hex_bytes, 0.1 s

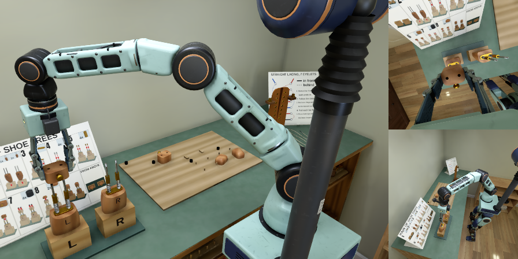R -356 495 700, -4 100 4, 80 1 61, 58. Base. Camera 811, 1 47 88, 100 -3 0

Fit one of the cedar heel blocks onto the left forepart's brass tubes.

7FF7FF8207F580D7F9A5E800800800
